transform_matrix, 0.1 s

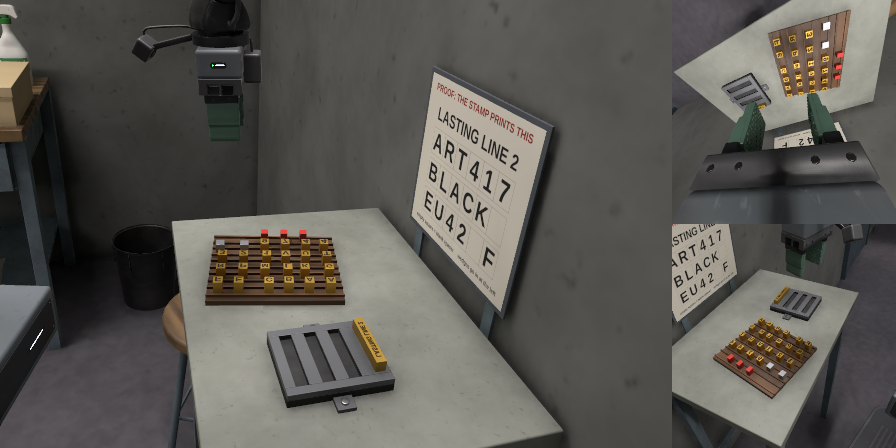R 434 210 1131, 6 0 -100, -1 100 0, 54. Camera 512 -533 1369, 9 89 -45, 99 -6 8
matrix: -0.998 -0.009 0.062 0.434 -0.009 1.000 0.005 0.210 -0.062 0.004 -0.998 1.131; gripper: 0.054

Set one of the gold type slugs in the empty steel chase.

matrix: -0.989 -0.018 0.147 0.473 -0.017 1.000 0.012 0.209 -0.148 0.009 -0.989 1.099; gripper: 0.023
